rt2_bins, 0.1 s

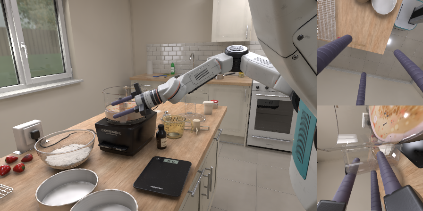R 751 -61 1136, 87 35 -34, 7 -78 -63, 50. L 622 555 1336, 4 -15 -99, -89 -45 4, 116. Camera 253 599 1388, 41 -87 -27, -91 -42 -2

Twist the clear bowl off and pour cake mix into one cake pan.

0 128 127 130 124 126 129 152 128 128 128 128 128 128 0
